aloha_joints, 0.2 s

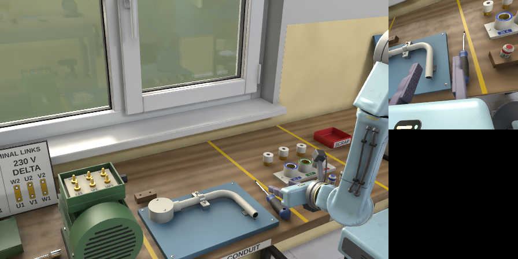R joints -85 35 -2 141 -117 85 -27, 281 312 117, 95 -5 -30, -6 -100 -3, 54. Torso joints 455. Base. Camera -308 925 651, 79 -44 -42, -48 -88 1
[-1.478, 0.617, -0.028, 2.465, -2.047, 1.483, -0.464, 0.74, 0.455, 0.000, 0.000, 0.000]

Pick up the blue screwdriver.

[-1.591, 0.807, -0.043, 2.508, -2.053, 1.684, -0.327, 0.74, 0.454, 0.000, 0.000, 0.000]
